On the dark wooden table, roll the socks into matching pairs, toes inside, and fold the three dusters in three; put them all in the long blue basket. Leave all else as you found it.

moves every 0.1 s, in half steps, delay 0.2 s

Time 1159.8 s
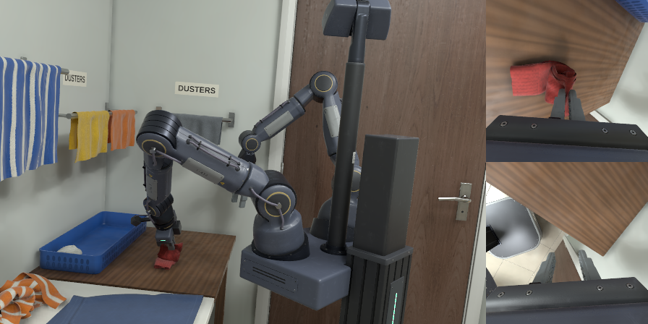C508 R507596648490599514444483581040e572487644 L455628614514577562500437578006e456530520

hold
L502500499
hold
hold
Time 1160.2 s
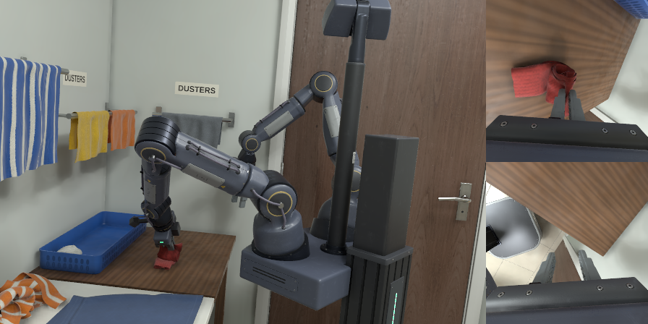C508 R507596648490599514444483581040e572487644 L455628614514576563501436577006e456530520

hold
L503498497502502499500
L501498491502506499500
L497498484504512498500
L498498479504516500500
L496502476503516501500
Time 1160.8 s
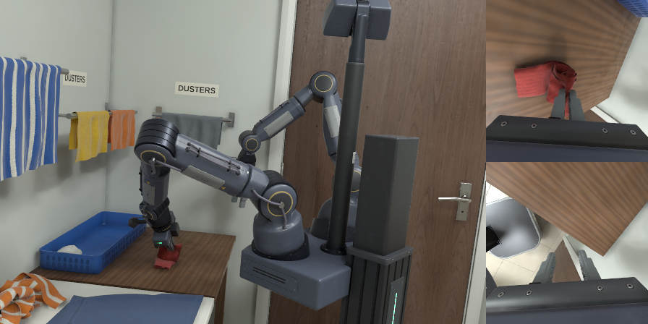C508 R507596648490599514444483581040e572487644 L455628612517575563503435576006e457533516

L496504476498516501500
L496506476496516500500
L496508476494518501500e499512492
L497510477493518503500
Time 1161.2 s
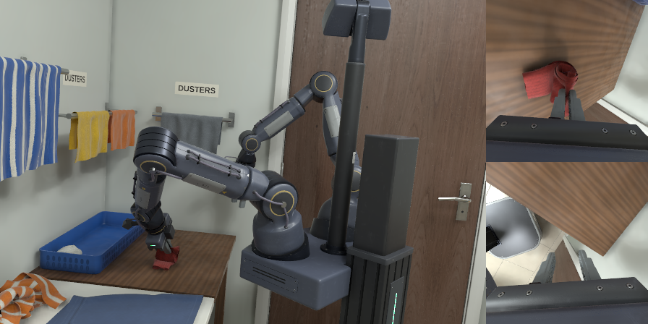C508 R507596648490599514444483581040e572487644 L453629607524576561512435575006e457536512

L496512480491516504500
L497510484492514501500
L497508488494510502500
L501504493
